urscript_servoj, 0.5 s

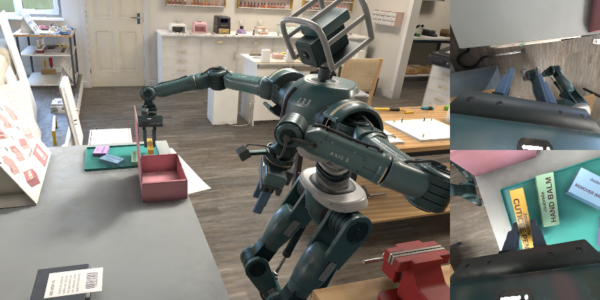R joints 91 56 -109 55 122 -76 -95, 537 -437 57, 3 34 -94, 100 -4 1, 23. L joints 91 89 -73 123 106 -88 18, 358 333 214, 17 -26 -95, -33 -92 19, 44. Torso joints 391. Base. Camera 684 1080 688, -28 -88 -39, -96 28 5
servoj([1.5871, 0.9743, -1.8954, 0.9525, 2.1219, -1.3254, -1.6641]) # right
rq_move(201) # right
servoj([1.5856, 1.5509, -1.2744, 2.1498, 1.8531, -1.5352, 0.3098]) # left
rq_move(153) # left
set_torso([0.391])
set_base([0.000, 0.000, 0.0000])

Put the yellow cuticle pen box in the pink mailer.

servoj([1.8973, 1.1890, -1.9467, 1.6407, 1.9055, -1.2092, -0.6999]) # right
rq_move(204) # right
servoj([1.5855, 1.5501, -1.2741, 2.1493, 1.8530, -1.5356, 0.3101]) # left
set_base([0.000, 0.000, -0.0001])
